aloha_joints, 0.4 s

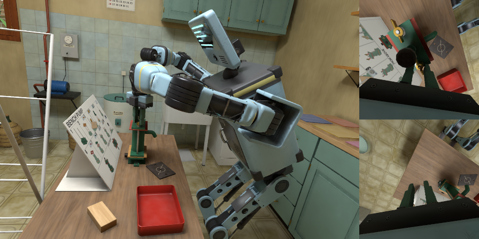R joints 154 49 -108 103 -67 93 9, 491 -264 273, 0 0 -100, -67 74 0, 25. L joints 135 15 -94 86 104 -91 -62, 523 31 214, -1 -1 -100, -74 67 0, 25. Torso joints 357. Base. Camera 512 928 537, -18 -93 -32, -98 15 11
[2.357, 0.269, -1.634, 1.493, 1.821, -1.588, -1.082, 0.23, 2.696, 0.855, -1.891, 1.799, -1.174, 1.622, 0.161, 0.22, 0.357, 0.000, 0.000, 0.000]

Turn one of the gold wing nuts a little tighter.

[2.371, 0.271, -1.618, 1.488, 1.834, -1.610, -1.105, 0.23, 2.696, 0.855, -1.890, 1.800, -1.174, 1.623, 0.161, 0.22, 0.357, 0.000, 0.000, 0.000]
